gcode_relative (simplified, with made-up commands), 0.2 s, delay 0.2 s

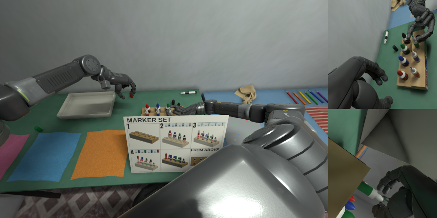R 411 -284 121, 84 55 -2, -55 84 -1, 30, tips 15 24 124, 24 69 125, 6 69 125, -10 42 64, -22 40 57. L 533 -105 224, 0 0 -100, -14 99 0, 30, tips 15 -24 124, 24 -70 126, 7 -69 126, -10 -40 66, -21 -39 59. Base. Head -30 52. Camera 57 -41 678, 53 -31 -79, -50 -87 0

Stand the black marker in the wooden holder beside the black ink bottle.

T1 G91 G1 X-0.1 Y-2.3 Z7.2 A0.2 B-0.6 C0.0 S30.6
T1 M100 (ring) 0.0 -0.6 1.1
T2 G91 G1 X0.0 Y0.0 Z0.0 A0.0 B0.0 C0.0 S30.7
